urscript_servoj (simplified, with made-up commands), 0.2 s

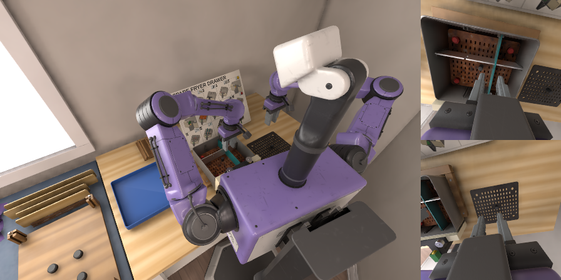R joints 138 60 54 121 -35 -103 75, 419 -236 173, 0 0 -100, 18 -98 0, 28. L joints 133 8 56 106 -30 -71 103, 404 -14 109, 0 1 -100, 17 -98 -1, 28. Torso joints 727. Base. Camera -137 299 796, 64 -26 -72, -39 -92 -1
right: servoj([2.4142, 1.0397, 0.9448, 2.1037, -0.6030, -1.8023, 1.3014])
right: rq_move(178)
left: servoj([2.3204, 0.1473, 0.9740, 1.8478, -0.5315, -1.2382, 1.7906])
left: rq_move(179)
set_torso([0.727])
set_base([0.000, 0.000, 0.0000])

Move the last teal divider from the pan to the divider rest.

right: servoj([2.4137, 1.0396, 0.9450, 2.1050, -0.6037, -1.8009, 1.3019])
left: servoj([2.2503, 0.0970, 0.9346, 1.8462, -0.6289, -1.1313, 1.8003])
set_base([0.000, 0.000, -0.0003])
